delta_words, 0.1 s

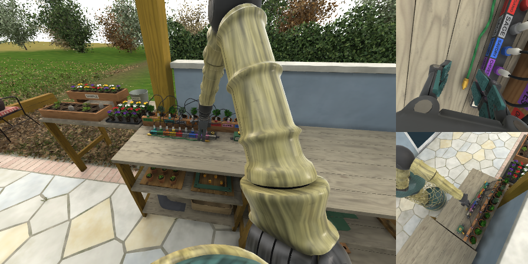R 27 545 729, -7 99 9, 15 -8 99, 56. Base. Head -36 35. Camera 615, 0 57 82, 100 0 0

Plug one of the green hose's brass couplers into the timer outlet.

R right 13 down 9 away 22 tipnear 4 ccw 4 tipright 3 B500500500
